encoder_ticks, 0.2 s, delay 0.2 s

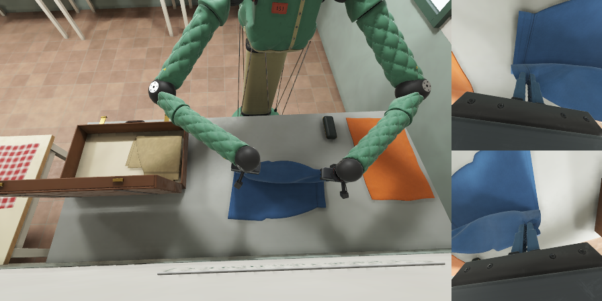R joints 56 40 -60 97 73 -103 60, 777 -211 1026, -16 3 -99, -18 -98 0, 4. L joints 58 35 -70 89 70 -97 40, 799 170 947, -16 3 -99, -18 -98 0, 7. Torso joints 858. Base. Camera 1096 -283 1894, -44 -1 -90, 2 100 -2
2685,2500,1364,3149,2876,873,2732,4,2711,2445,1253,3063,2844,942,2501,7,858,0,0,2048

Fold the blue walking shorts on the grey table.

2689,2461,1355,3038,2883,875,2667,0,2717,2402,1244,2972,2857,926,2461,6,858,0,0,2048
